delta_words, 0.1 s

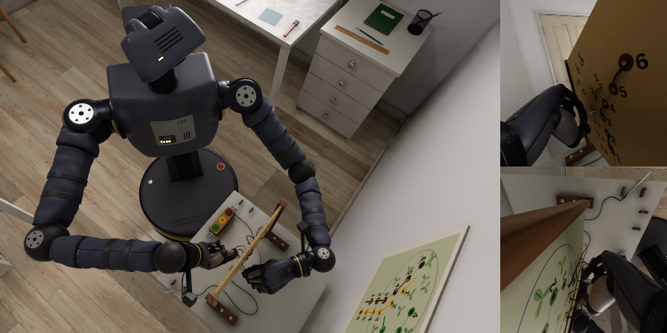R 41 881 155, 93 22 30, -21 98 -7, 0, tips 17 36 107, 19 53 108, 6 44 65, -10 43 57, -22 41 52. L 63 886 104, -79 61 1, 54 70 46, 0, tips 17 -38 106, 19 -52 108, 7 -44 65, -10 -42 58, -22 -41 52. Base. Camera 1791, 8 89 44, 100 -9 0

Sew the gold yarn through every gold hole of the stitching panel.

R right 0 open 8t500494500i498510500m500499503r500499502l501499502 L open 1t500497499i501504497m500500500r500500500l501501501 B500500500
